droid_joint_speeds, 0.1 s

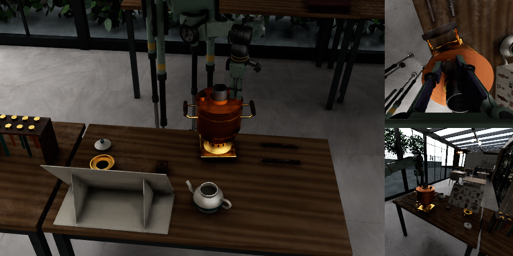R joints -36 109 74 71 -104 -110 89, 799 -21 307, 1 0 -100, 78 -63 0, 26. Torso joints 617. Base. Camera 2011 -619 1243, -73 25 -64, 33 95 0

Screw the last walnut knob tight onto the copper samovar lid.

[-0.04, 0.02, 0.03, 0.05, -0.03, 0.06, 2.21, 0.85, -0.001, 0.000, 0.000, 0.00]
